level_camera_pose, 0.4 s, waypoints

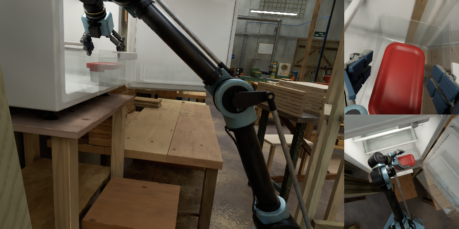R -246 16 895, 1 72 69, 100 5 -7, 104. Camera 1371, 2 25 97, 100 -9 0
R439504474501572569600505493104

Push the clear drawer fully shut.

R441489472476568570596528505104
